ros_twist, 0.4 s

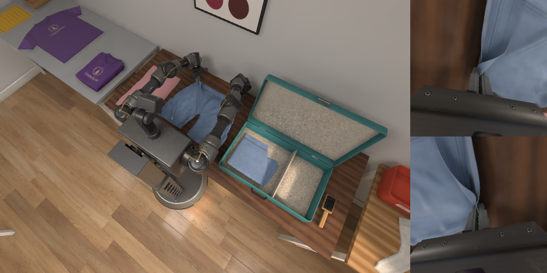R 669 -144 30, -17 21 -96, 99 3 -17, 3. L 674 192 32, -17 -21 -96, -98 5 17, 4. Base. Camera -111 -450 1261, 31 24 -92, 56 -83 -3

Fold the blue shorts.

right_twist: {linear: {x: 0.000, y: 0.003, z: 0.001}, angular: {x: 0.01, y: 0.00, z: 0.00}}
right_gripper: {position: 0.000}
left_twist: {linear: {x: 0.000, y: -0.001, z: 0.002}, angular: {x: 0.00, y: 0.00, z: 0.00}}
left_gripper: {position: 0.005}
cmd_vel: {linear: {x: 0.000, y: 0.000}, angular: {z: 0.000}}
